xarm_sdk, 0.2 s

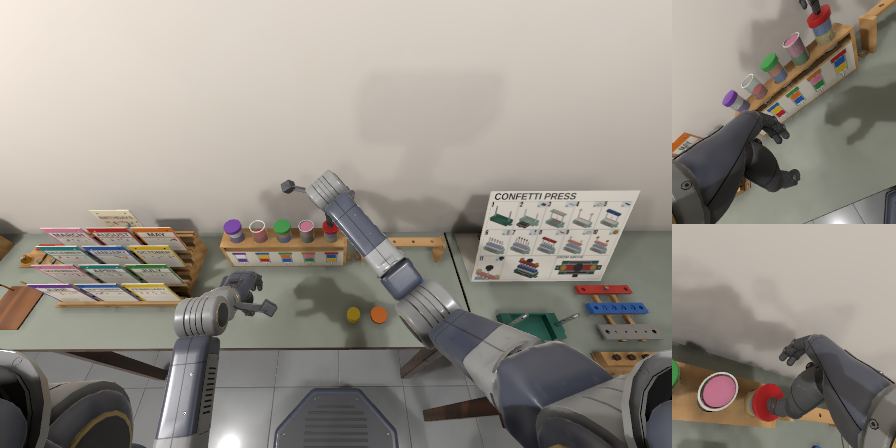R 608 9 997, 0 1 -100, 97 -24 0, 60, tips 14 8 124, 24 83 125, 6 83 125, -10 40 66, -21 39 59. L 371 213 933, 0 0 -100, -100 -1 0, 50, tips 15 -14 125, 24 -79 125, 6 -79 126, -10 -40 66, -21 -39 59. Base. Head 0 52. Camera 105 1 1589, 62 0 -79, 0 -100 0
right.set_servo_cartesian([607.6, 8.8, 997.1, 179.9, -0.5, 76.2])
right.set_gripper_position(530)
right.move_thumb(14.0, 8.4, 124.0)
right.move_index(24.1, 83.1, 125.3)
right.move_middle(5.9, 83.4, 124.8)
right.move_ring(-10.0, 40.1, 66.0)
right.move_little(-21.4, 39.0, 59.3)
left.set_servo_cartesian([370.7, 213.5, 933.3, -179.8, 0.0, -89.4])
left.set_gripper_position(443)
left.move_thumb(15.0, -14.1, 124.6)
left.move_index(24.0, -79.2, 125.4)
left.move_middle(6.4, -79.1, 125.7)
left.move_ring(-9.7, -40.1, 65.6)
left.move_little(-21.5, -39.1, 59.4)
base.move(0.0, 0.0, 0.0)
head.move(0.1, 52.0)

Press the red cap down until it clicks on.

right.set_servo_cartesian([604.7, 8.0, 972.8, 180.0, 0.0, 76.2])
right.set_gripper_position(516)
right.move_thumb(15.2, 9.5, 124.5)
right.move_index(24.1, 82.8, 125.3)
right.move_middle(5.9, 83.6, 124.9)
right.move_ring(-10.1, 40.0, 66.0)
right.move_little(-21.1, 39.0, 59.4)
left.set_servo_cartesian([371.0, 213.3, 933.1, -179.9, 0.0, -89.4])
left.set_gripper_position(447)
left.move_thumb(15.1, -14.2, 124.7)
left.move_index(24.0, -79.4, 125.4)
left.move_middle(6.4, -78.9, 125.7)
left.move_ring(-9.7, -40.5, 65.2)
left.move_little(-21.3, -39.1, 59.5)
head.move(0.0, 51.9)
